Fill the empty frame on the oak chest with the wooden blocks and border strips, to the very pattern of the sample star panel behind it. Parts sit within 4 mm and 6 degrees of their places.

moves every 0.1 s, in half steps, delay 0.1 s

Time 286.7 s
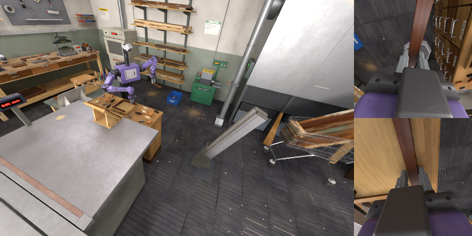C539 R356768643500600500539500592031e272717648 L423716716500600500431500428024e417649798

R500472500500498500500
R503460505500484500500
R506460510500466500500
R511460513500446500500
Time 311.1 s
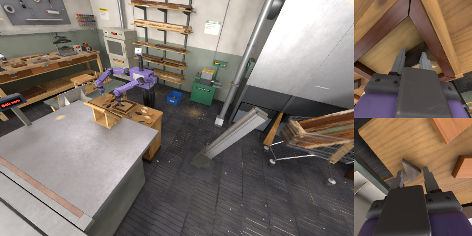C539 R233772680499600499580500440049e248701762 L320768623500600500463500593048e394679641

hold
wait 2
R502484499 L502486500e507498496
R507468498 L507472498
R529460482500498500500 L530466487500502500500
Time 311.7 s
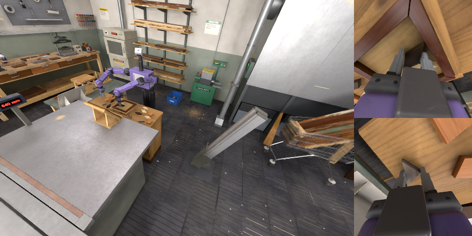C539 R233772680500600499580500440037e248701762 L320768623500600500463500593043e394679641

R560462465500496500500 L560468474500506502500
R589468448502492500500 L591480457500510502500
R607472436502490500500 L612490445500512500507e599474465
R614478431500490500500e497536435 L623498442500514498500e607482467
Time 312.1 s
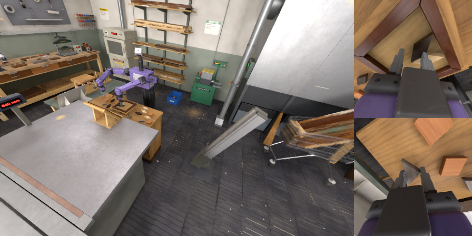C539 R240765676500600499581500441037e247702759 L327762619500600500465500594043e402673638

R616484430500490500500 L628500441500514498500e610488471
R618486432500490500500 L628500441500514498500e608492479
R618488432500490500500 L628500441500514500500e609496486
R618486430500490500500 L628500441500514500500e607500491
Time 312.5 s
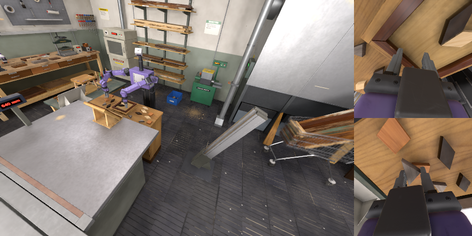C539 R260762664499600500584501446037e247708747 L349762609500600500473500596050e421671633

R618488430499490498500 L628502441500514498500e604506497
R618488430498490500500 L626502440500514498500e598510502
R618490430498490500500 L628504441500514498500e594516505
R616490430500490500500 L626504440500514500500e592516510
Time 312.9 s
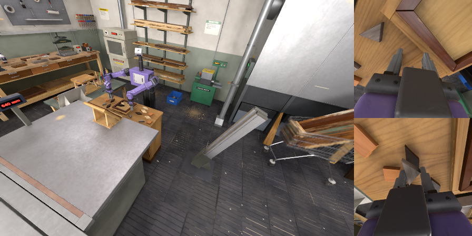C539 R280760653500600500587500451037e250713731 L370762599500600500481500598050e439671632

R616494430500490500500 L627506443500514500500e587520513
R613496433500492500500 L628506441500514498500e581524516
R608498438498492500500 L625506442500514498500
R594500445498492500500 L623506444500514498500
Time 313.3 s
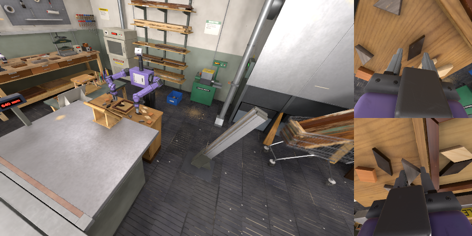C539 R300759641499600500590501456037e258715713 L392763589499600500489500599050e455675634

R579502454 L616506446500514500500
R561504463500494500500 L605504452500512500500
R544504474 L588504460500510500500
R525502483 L567502469
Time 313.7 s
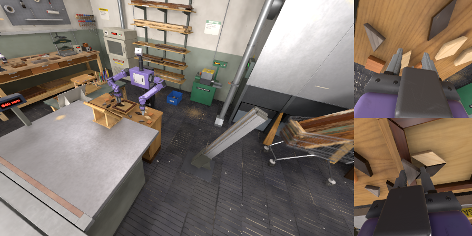C539 R314759632499600500592501460037e267715701 L412764580499600501498499600050e465678637

L547502477499504498500
L526500488
L512498495
hold
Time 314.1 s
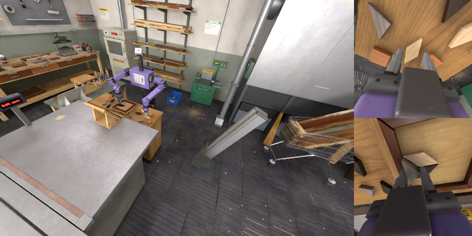C539 R317760630499600500592501461037e270715698 L421765575500600500501500600050e468680639

hold
L500500500
Le504508501
hold
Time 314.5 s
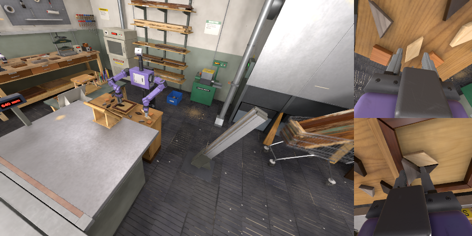C539 R317760630499600500592501461037e270715698 L422764575500600500501500600050e468680639

hold
hold
hold
R500506500 L500510502
R498512500 L501522502
